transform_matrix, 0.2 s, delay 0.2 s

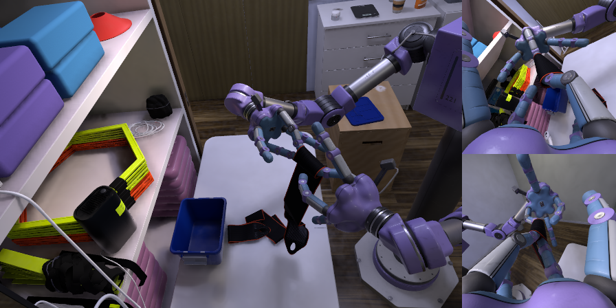R 687 -137 553, 0 99 -13, 50 -12 -86, 0, tips 0 -11 182, 115 0 177, -1 8 183, -128 0 172. L 710 -60 547, 0 -99 -14, -100 1 -8, 19, tips 0 19 179, 146 0 158, 0 -19 179, -146 0 158. Camera 1078 303 1140, -30 -66 -69, -83 54 -15
right matrix: 0.869 0.496 0.003 0.687 0.063 -0.116 0.991 -0.137 0.492 -0.861 -0.132 0.553; gripper: 0.000; thumb: 0.000 -0.011 0.182; index: 0.115 0.000 0.177; middle: -0.001 0.008 0.183; ring: -0.128 0.000 0.172
left matrix: -0.085 -0.996 0.003 0.710 -0.140 0.009 -0.990 -0.060 0.987 -0.084 -0.140 0.547; gripper: 0.019; thumb: 0.000 0.019 0.179; index: 0.146 0.000 0.158; middle: 0.000 -0.019 0.179; ring: -0.146 0.000 0.158

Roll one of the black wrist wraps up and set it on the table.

right matrix: 0.866 0.500 0.005 0.687 0.062 -0.117 0.991 -0.137 0.496 -0.858 -0.132 0.553; thumb: 0.000 0.004 0.174; index: 0.116 0.000 0.177; middle: 0.000 -0.011 0.173; ring: -0.129 0.000 0.171
left matrix: -0.782 -0.623 0.006 0.702 -0.097 0.112 -0.989 -0.063 0.616 -0.774 -0.148 0.560; index: 0.146 0.000 0.157; middle: 0.000 -0.019 0.178
